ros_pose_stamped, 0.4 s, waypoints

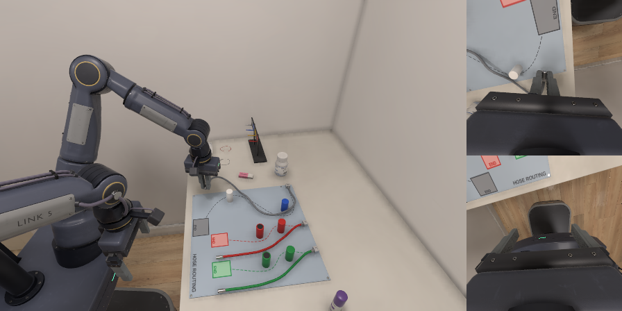R 306 40 181, 0 0 -100, 0 -100 0, 110. L 422 346 94, 0 0 -100, -99 16 0, 10. Camera 576 -258 713, -7 78 -62, 100 5 -4
right_pose: {position: {x: 0.3061, y: 0.0398, z: 0.1815}, orientation: {x: 1.000, y: 0.000, z: -0.001, w: 0.001}}
right_gripper: {position: 0.1100}
left_pose: {position: {x: 0.4216, y: 0.3458, z: 0.0937}, orientation: {x: -0.646, y: 0.763, z: 0.000, w: 0.002}}
left_gripper: {position: 0.0096}

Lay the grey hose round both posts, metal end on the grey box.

right_pose: {position: {x: 0.3062, y: 0.0399, z: 0.1814}, orientation: {x: 1.000, y: 0.000, z: -0.001, w: 0.000}}
left_pose: {position: {x: 0.4083, y: 0.2619, z: 0.0401}, orientation: {x: -0.623, y: 0.782, z: -0.003, w: 0.002}}
left_gripper: {position: 0.0000}
